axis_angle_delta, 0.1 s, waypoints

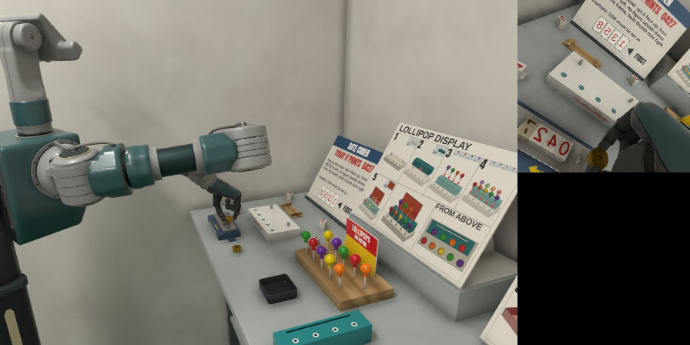R 507 -123 870, 0 0 -100, 84 -54 0, 10, tips 15 30 124, 15 64 125, 7 45 63, -10 42 56, -22 41 51. Base. Camera -280 -936 1377, 72 62 -31, 65 -76 -4

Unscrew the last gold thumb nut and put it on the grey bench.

position: -1.5 -2.9 -0.1; rotation: -0.43 0.69 0.59 0.4; gripper: 0.0; thumb: 0.2 1.9 -0.6; index: 0.3 -1.9 -0.6; middle: 0.0 0.0 0.0; ring: 0.0 0.0 0.0; little: 0.0 0.0 0.0
base: 0.0 0.0 0.0
